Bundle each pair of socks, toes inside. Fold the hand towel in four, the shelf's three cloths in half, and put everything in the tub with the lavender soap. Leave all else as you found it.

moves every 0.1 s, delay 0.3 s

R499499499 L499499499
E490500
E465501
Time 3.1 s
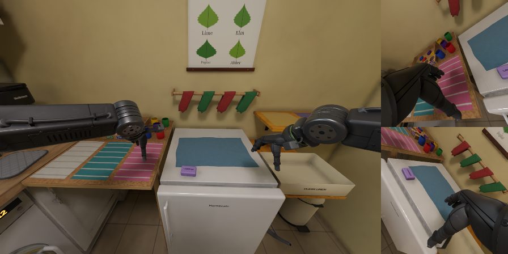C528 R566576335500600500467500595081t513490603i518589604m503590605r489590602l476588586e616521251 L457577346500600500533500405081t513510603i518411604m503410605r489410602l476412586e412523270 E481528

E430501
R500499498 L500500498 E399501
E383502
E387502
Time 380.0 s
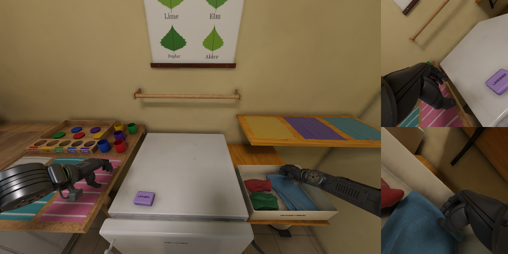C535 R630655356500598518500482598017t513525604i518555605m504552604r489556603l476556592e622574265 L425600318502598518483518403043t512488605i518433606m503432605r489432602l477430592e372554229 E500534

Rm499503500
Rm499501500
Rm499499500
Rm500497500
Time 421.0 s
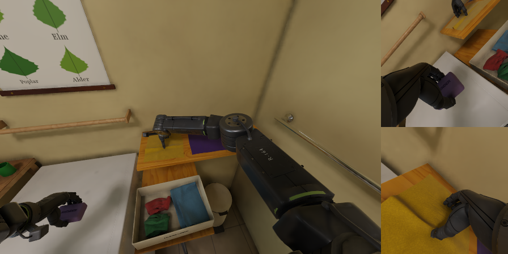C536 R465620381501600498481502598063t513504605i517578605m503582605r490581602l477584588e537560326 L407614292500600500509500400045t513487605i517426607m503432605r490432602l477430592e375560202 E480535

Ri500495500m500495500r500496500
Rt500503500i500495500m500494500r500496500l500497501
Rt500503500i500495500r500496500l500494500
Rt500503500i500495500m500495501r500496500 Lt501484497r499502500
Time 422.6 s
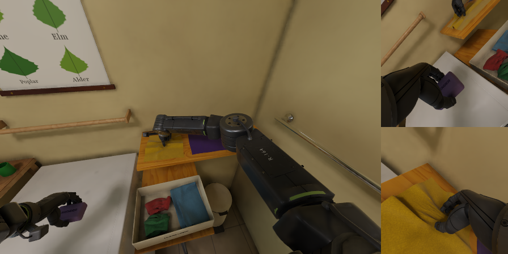C536 R466620381501600498481503598026t513520605i517556605m503561605r490559603l477558592e537560326 L407614292500600500509500400045t514487604i517426607m503432605r489432602l477430592e375560202 E480535

Rt500505500i500495500m500496500r500494500l500495500
Rt500505500i500495500m500496500r500494500l500495500
Rt500506500i500495500m500496500r500494499l500495500
Rt500506499i500494499m500495500r500494499l500495500
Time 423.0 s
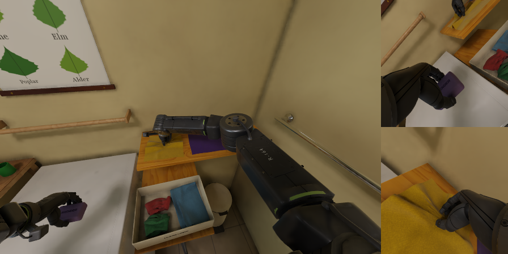C536 R466620381501600497481503598015t513525605i517550605m504556605r490552603l477552592e537560326 L407614292500600500509500400045t514487604i517426607m503432605r489432602l477430592e375560202 E480535

Rt500506499i500494499m500495500r500494500l500495500
Rt500506500i500495499m500495500l500495500
Ri500495499m500495500r500495500l500495500
Rt500507500m500495500
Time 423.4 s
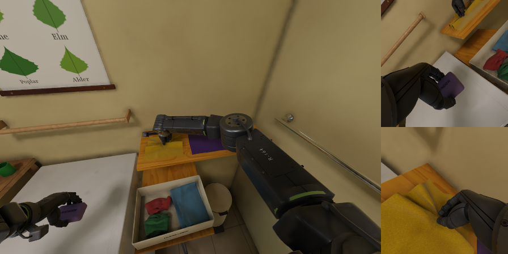C536 R466620381501600497481503598005t513531605i517545606m504551605r490544602l477546592e537560326 L407614292500600500509500400045t513487604i517426607m503432605r489432602l477430592e375560202 E480535

Rt500509499m500495500
Ri500497499m500495500
Rm500495500
Ri500498499
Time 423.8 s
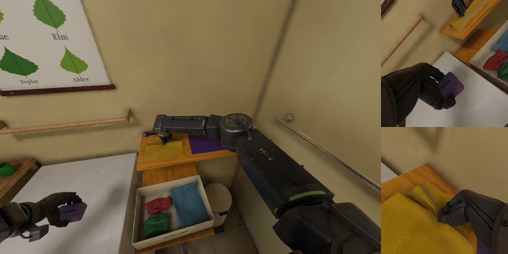C536 R465620381501600497481503598000t513533606i518541605m504546605r490539602l476540592e537560326 L407614292500600500509500400045t513487604i517426607m503432605r489432602l477430592e375560202 E480535

Rt502518494i499492497m500497498
Rt504529488i498487494m500495496
Rt506536482i497483491m501493495
hold
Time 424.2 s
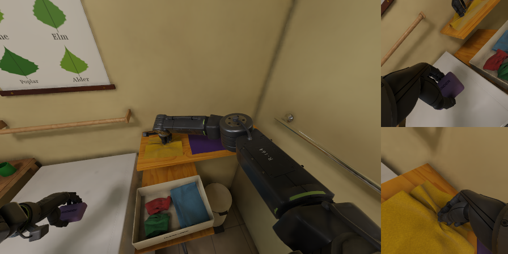C536 R465619381501600497481503598000t512535606i518541605m503541606r490538602l476540592e537560326 L407614292500600500509500400045t513487604i517426607m503432605r489432602l477430592e375560202 E480535

Rt506529484
hold
hold
hold
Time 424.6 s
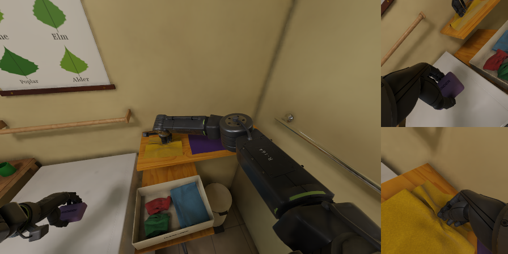C536 R466620381501600497481503598000t512542604i518540605m505541605r490538602l476540592e537560326 L407614292500600500509500400045t513487604i517426607m503432605r489432602l477430592e375560202 E480535

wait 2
Rt504522489i497487494m499495497r500502500l500502500
Rt502505497i499497498m499501499r500507500l499505500
Rt501491500i499506500m500506500r500509501l500509500
Rt501488501i499509501m500507501r500507500l500508500
Ri499509500r500506500
Ri499508501l501504500
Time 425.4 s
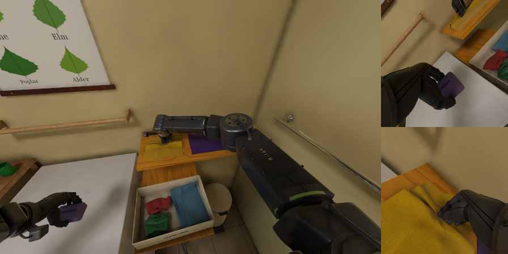C536 R466620381501600497481503598000t512542604i519541605m504543605r490542602l476542592e537560326 L407614292500600500509500400045t513487604i517426607m503432605r489432602l477430592e375560202 E480535

Ri499506500m499502500
Rt500497500i499505500m499503500r500502500l500502500
Rt500494500i499506500m499505500r500503500l500503500
Rt500494500
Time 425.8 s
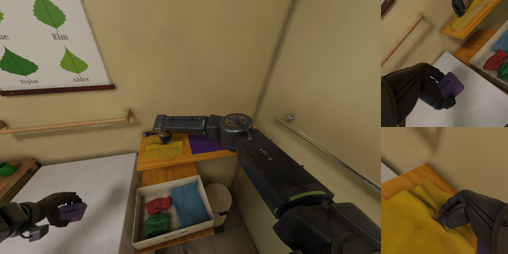C536 R466620381501600497481503598004t513532604i518549605m504548605r490549602l477550592e537560326 L407614292500600500509500400045t513487604i517426607m503432605r489432602l477430592e375560202 E480535

Rt500494500i500504501m500504501
Rt500495500i501505501m500505501r500503500l500503500 Lt498485497r501501500
Ri501505501m500506501r500503500l500503500
Rt500495501i501506501m500507501r500504500l500504500
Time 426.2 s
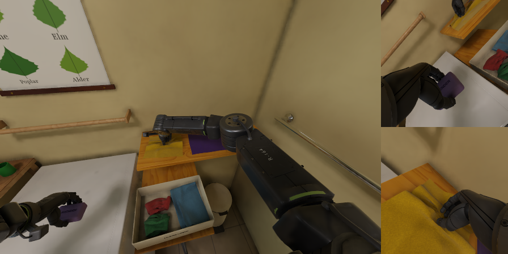C536 R466620381501600497481503598013t512527604i517554604m503552605r490552602l477553592e537560326 L407614292500600500509500400045t513487604i517426607m503432605r489432602l477430592e375560202 E480535

R501501500t501493500i500507500m500508500r500504500l500504500
Ri500506500
R501501500t500496500i500507500m501508500r500505500l500505500
Ri500507500m501507500l500505500
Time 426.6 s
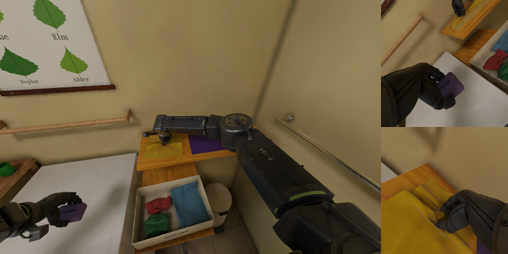C536 R465620381501600498481503598022t512522605i517558605m503557605r490555602l477557592e537560326 L407614292500600500509500400045t512487604i517426607m503432605r490432602l477430592e375560202 E480535

Rt500497500i501508500m501508500r500506500l500506500
Ri501507500
Rt500495500i500508500m500507500r500506500l500505500
Ri500506500r500504500
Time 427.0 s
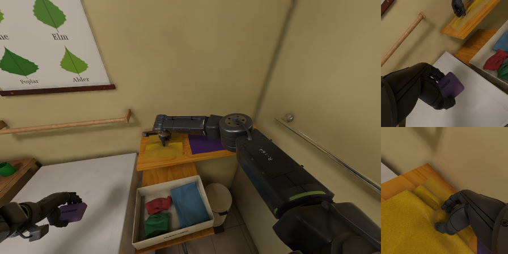C536 R465620381501600498481502598034t513518604i517564605m504565605r490560602l477562592e537560326 L407614292500600500509500400045t512487604i517426607m503432605r490432602l477430592e375560202 E480535

Rt500494500i500507500m499507500r500505500l500505500
Rt500496500m499504500
Rt500494500i500506500m499506501r500506500l500506500
R501500500r500504500
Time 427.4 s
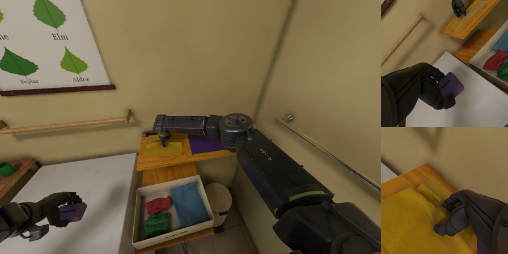C536 R465620381501600498481502598046t513513604i518571605m504571604r490566602l477568592e537560326 L407614292500600500509500400045t512487604i517426607m503432605r490432602l477430592e375560202 E480535

hold
Rt500497500i499500500m500504500r500503500l500502499
R502501500t500497500i500498500m500504500r500503500l500502499
R502501500t500497500m501504500r500503500l500503499
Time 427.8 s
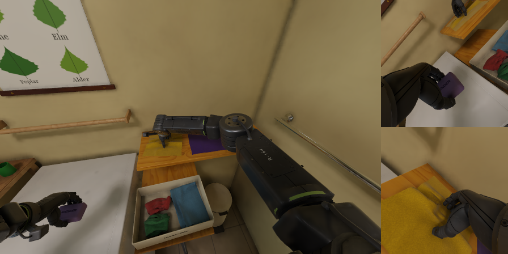C536 R465619381501600498481502598057t513507604i518578605m503576605r489572602l477575592e537560326 L407614292500600500509500400045t512487604i517426607m503432605r490432602l477430592e375560202 E480535

Rt500495500i500501501m501506501r500504500l500504499
Rt500496500r500504500 Lt500484498
Ri500501500
Rt500497500i500502500m500505500r500503500l500502499
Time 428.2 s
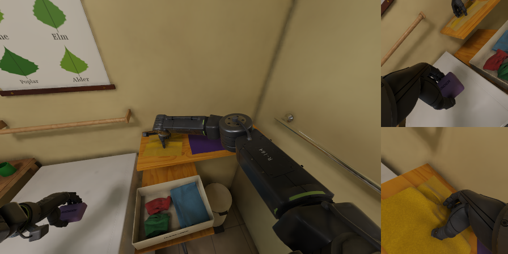C536 R465620381501600498481502598060t513504604i518576605m503578605r489575602l476577591e537560326 L407614292500600500509500400045t512487604i517426607m503432605r490432602l477430592e375560202 E480535

Rt500497500i500503500m500505500r500503500l500503499
Rl500502499
Rt500496500i500504500m500506500r500504500l500504498
R502501500i500504500
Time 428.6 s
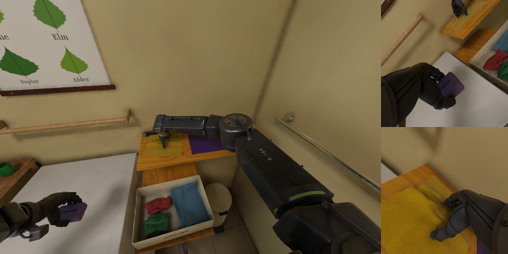C536 R465619381501600498481502598068t512500605i518579605m504582605r489579602l477579590e537560326 L407614292500600500509500400045t513487605i517426607m503432605r490432602l477430592e375560202 E480535

Rr500503500
Rt500497500i500503499m500504500r500503500l500502499
Rt500497500i500504499m499504500r500504500l500503499
R501501500r500503500
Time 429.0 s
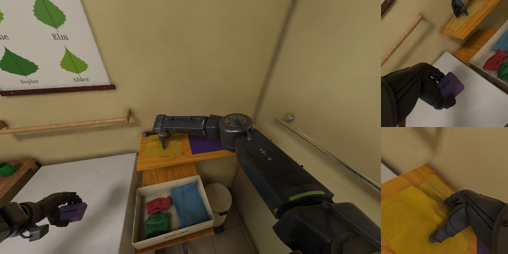C536 R465620381501600498481502598078t512495604i518585606m504588605r489584602l477583588e537560326 L407614292500600500509500400045t513487605i517426607m503432605r490432602l477430592e375560202 E480535

Rt500496499i500504499m499505500r500504500l500503498
Ri500501500
hold
Rm501500500
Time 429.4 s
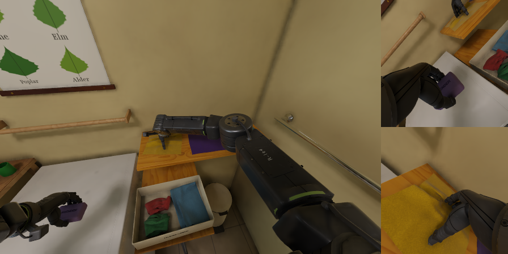C536 R465620382501600498481502598081t512493604i518589604m503591605r489587602l477585587e537560326 L407614292500600500509500400045t513487605i517426607m503432605r490432602l477430592e375560202 E480535

Rm501498501
hold
Rm501497501
Rm501496501
Rm501495501
hold
R502499499m501494501
R502496499m500494501e498495500
R502491499m500494501
R502487499501499501500
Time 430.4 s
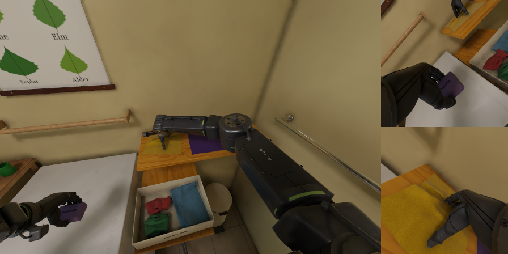C536 R465620382501600498481502598081t512490603i518589604m504593605r489590602l477585587e537560326 L407614292500600500509500400045t513487605i517426607m503432605r490432602l477430592e375560202 E480535

R502484498503498501500i500497501m499500500r500496500l499500500
R504482495506495502500t500507502i500494502m500499500r500492500l500497502
R506480492509492503500t500501500i500497501m500500499r500498500l500499501
R508479488511490504500t500504501i500497500m500497499r500498500
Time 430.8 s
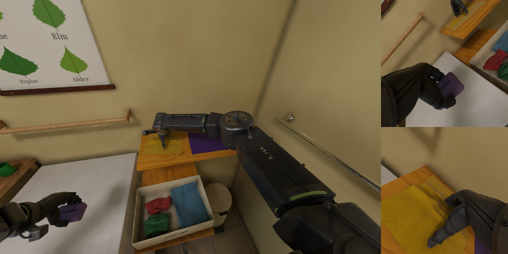C536 R465617381500600498481502598081t512490603i518589604m504586606r489590602l477585587e537558326 L408614292500600500509500400045t513487605i517426607m503432605r490432602l477430592e376560202 E480535

R510477485512490504500t500505500i500497500m500496500r500497500l500498501
R512475481512490504500i500499499m500495500
R512476481510491503500i500501499
Ri500503498
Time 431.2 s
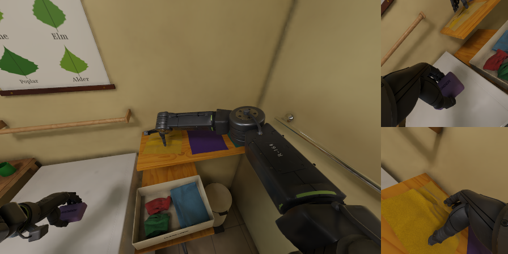C536 R467610379497600509472491596078t512493604i518583606m503585605r489585603l477583588e544554327 L408614292500600500509500400045t513487605i517426607m503432605r490432602l477430592e375560202 E480535

R505492493t500501500i500506498
Rt500510501i500503499m500497500
R501499499500500500500t500499500i500504498m500499500
Rt500498500i500502499m500501500
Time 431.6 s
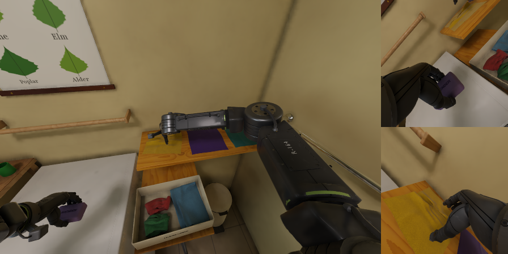C536 R469603375493598519464480591069t512498604i517579607m503581605r489581602l477581589e554551327 L407614292500600500509500400045t513487605i517426607m503432605r490432602l477430592e375560202 E480535

Ri500503498
Ri500503498m500501500
B493497496
Ri501504498 B480493488
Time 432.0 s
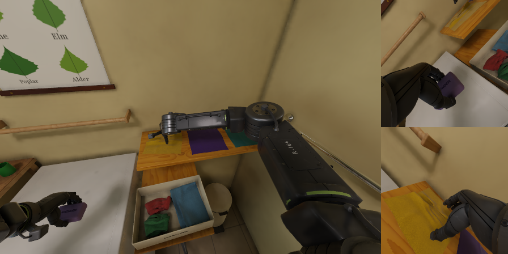C536 R470603374493598519464480591069t512499605i517579607m503581605r489581602l477581589e555550327 L407614292500600500509500400045t513487605i517426607m503432605r490432602l477430592e375560202 E480535

Rt500507501m500498500 B465487479
R507496495501500501500t501519500i500498500m500495500 B454483473
Rt502530498i500492501m500492500 B450482471
Rt500493499i500506498m500502500 B454484474
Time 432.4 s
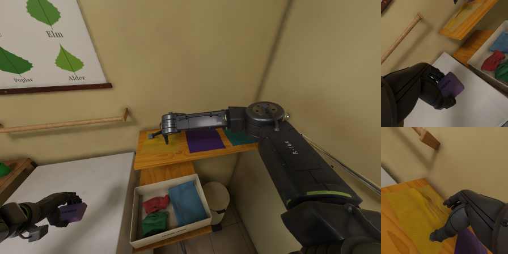C536 R471604373493598519464480591069t512498605i517579607m503581605r489581602l477581589e555550326 L408614291501600499509499400045t513487605i517426607m503432605r490432602l477430592e377560200 E480535

Ri500509497 B466488480
Ri500510498 B482493489
Ri500506498
Ri501505498
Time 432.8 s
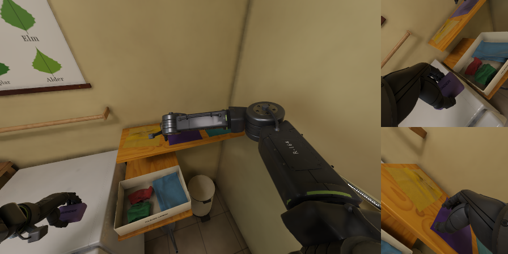C535 R469603375492598520464478591059t513507605i517577607m503579605r489581602l477581589e552551329 L406613293500600500509500400045t513487605i517426607m503432605r490432602l477430592e373561204 E480535

R498501502i501504498
Ri500504498
Ri500504498
Ri500504498
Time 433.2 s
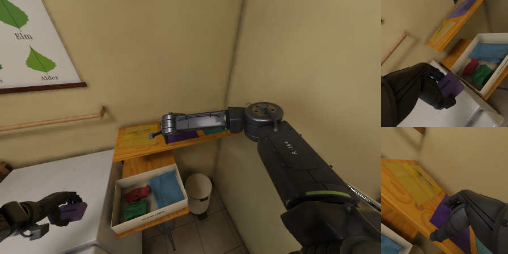C536 R470604375493598519464480591069t512498604i518579607m503581605r489581602l477581589e555551326 L408614292501600499509499400045t513487605i517426607m503432605r490432602l477430592e376560202 E480535

Ri500504498
hold
hold
Ri500503498
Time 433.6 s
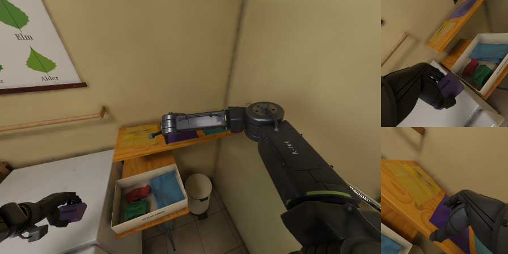C536 R469603375492598520464479591070t513498604i517580607m503581605r489581602l477581589e554551327 L407613292500600500509500400045t513487605i517426607m503432605r490432602l477430592e375560202 E480535

Ri500503498
Ri500503498
Ri501504498 L504504504500499500500
Ri501504498 L512518518500496500500
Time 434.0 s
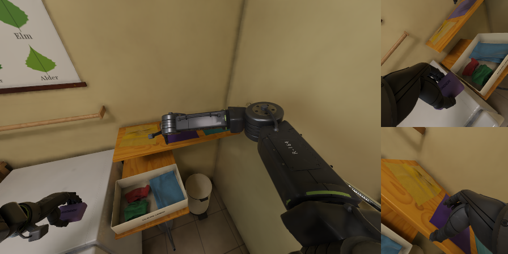C536 R470603374493598519464479591070t513498604i517580607m503581605r489581602l477581589e555551327 L407614292500600500509500400045t513487605i517426607m503432605r490432602l477430592e376560202 E480535

L520532531501493500500
L525541539502491501500
L526544541502491501500
L525544538502491501500
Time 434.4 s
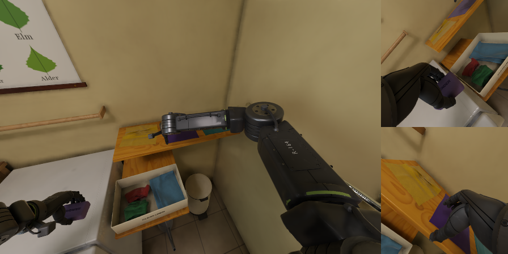C536 R470603375492598519464479591070t513498604i518580607m503581605r489581602l477581589e555551327 L409617295500600500511500401045t513487605i517426607m503432605r490432602l477430592e375561205 E480535

L523543535502490501500
L520541531502490501500t498484497
L517540529502490501500e518529539
L513539526502492501500e519526533
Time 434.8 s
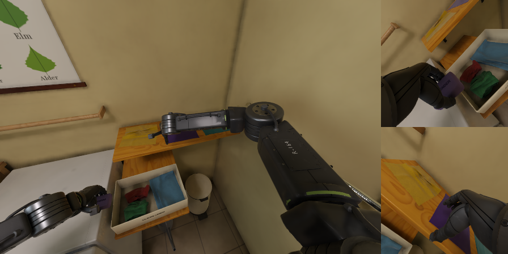C536 R470603374492598519464479591070t513498604i518580607m503581605r489581602l477581589e555551326 L418633310500600501523501403045t513487605i517426607m503432605r490432602l477430592e377574227 E480535

L511538523502494500500e518523528
L509537520501496500500
L507537518
L505535516
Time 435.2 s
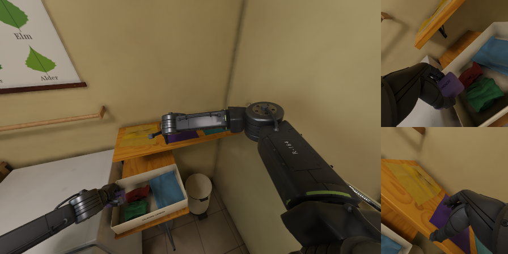C536 R470603374492598519464479591070t513498604i518580607m503581605r489581602l477581589e555551326 L422645318499600502532503405045t513487605i517426607m503432605r490432602l477430592e382582237 E480535

L504533514
L503529510
L502525506
L501522502
